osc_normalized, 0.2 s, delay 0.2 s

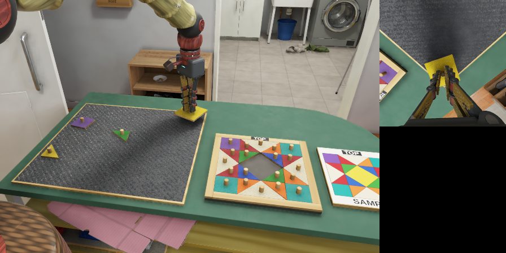R 779 -204 916, 0 0 -100, 65 76 0, 10. Camera -114 -404 1430, 82 19 -55, 22 -98 -1

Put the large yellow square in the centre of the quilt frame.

[-0.208, -0.248, 0.021, 0.001, -0.003, -0.077, 0.89]
